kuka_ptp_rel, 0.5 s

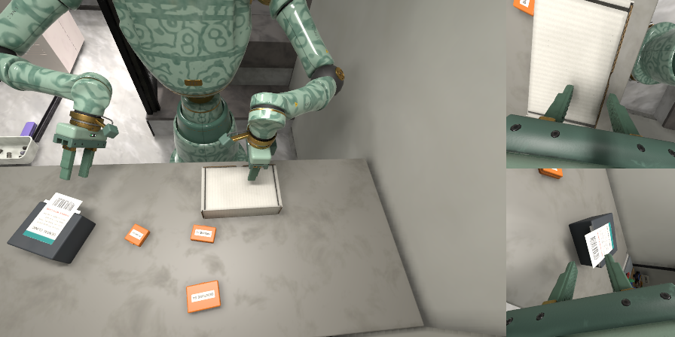R joints 53 54 -70 129 42 -114 37, 504 -279 115, 76 -31 -58, 53 -22 82, 44. L joints 59 34 -51 103 106 -127 8, 496 168 98, 8 -11 -99, -100 -1 -8, 54. Torso joints 318. Base. Camera 825 98 685, -48 11 -87, 9 99 8

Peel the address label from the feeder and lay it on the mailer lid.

R: PTP_REL {A1 0.03, A2 -0.05, A3 -0.03, A4 -0.15, A5 -0.06, A6 0.13, A7 -0.09}
L: PTP_REL {A1 9.93, A2 2.38, A3 -2.88, A4 -6.56, A5 10.16, A6 -6.49, A7 -0.11}
L: GRIP(25.8)
